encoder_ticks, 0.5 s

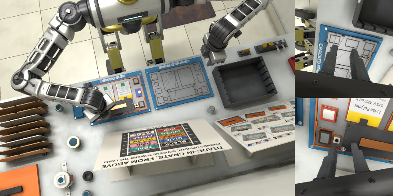R joints 75 50 -67 114 -95 103 36, 403 -202 28, 1 1 -100, -43 90 0, 28. L joints 123 70 -102 130 -69 98 -30, 310 255 111, 0 0 -100, 100 -1 0, 25. Torso joints 231. Base. Camera 668 -67 989, -29 5 -96, 25 97 -2
2901,2621,1286,3348,970,3225,2454,28,3444,2839,892,3527,1264,3158,1711,25,231,0,0,2048

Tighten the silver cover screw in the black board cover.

2901,2621,1286,3348,970,3225,2454,16,3444,2839,892,3527,1264,3158,1711,25,231,0,0,2048
